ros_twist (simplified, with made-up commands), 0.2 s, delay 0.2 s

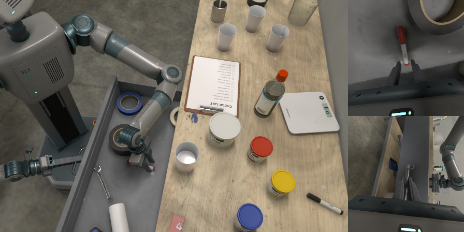R 398 -84 53, 32 88 -34, 33 24 91, 13. L 630 139 40, 23 15 -96, -54 84 0, 36. Camera 1032 -156 1271, -36 38 -85, 68 73 4

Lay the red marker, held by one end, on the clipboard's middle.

right_twist: {linear: {x: 0.000, y: 0.000, z: 0.000}, angular: {x: 0.00, y: 0.00, z: 0.00}}
right_gripper: {position: 0.000}
left_twist: {linear: {x: 0.001, y: 0.003, z: -0.009}, angular: {x: -0.01, y: -0.02, z: 0.00}}
left_gripper: {position: 0.035}
